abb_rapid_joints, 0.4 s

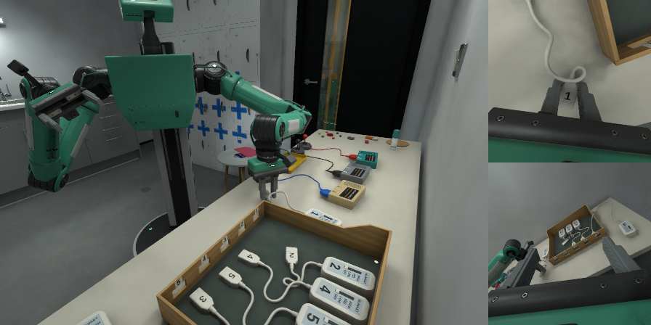R joints 33 22 -14 132 -133 71 29, 572 -103 306, 71 68 -21, 58 -72 -39, 94. L joints 49 52 -48 100 -113 100 48, 581 356 29, 1 1 -100, 20 -98 -1, 25. Torso joints 585. Camera 1184 189 407, -91 14 -40, 17 98 -3
T_ROB_R: MoveAbsJ [33.3,22.2,-14.0,131.9,-132.6,71.3,28.9], vmax, fine, tool0;
T_ROB_R: g_MoveTo 94.0;
T_ROB_L: MoveAbsJ [48.8,52.2,-48.2,99.9,-113.4,100.3,48.2], vmax, fine, tool0;
T_ROB_L: g_MoveTo 24.8;
Set_torso [584.6];

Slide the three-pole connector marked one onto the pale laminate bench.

T_ROB_R: MoveAbsJ [36.1,14.9,-27.7,126.6,-145.6,73.3,28.7], vmax, fine, tool0;
T_ROB_R: g_MoveTo 79.0;
T_ROB_L: MoveAbsJ [56.8,49.6,-49.3,91.8,-111.6,103.7,66.6], vmax, fine, tool0;
T_ROB_L: g_MoveTo 0.0;
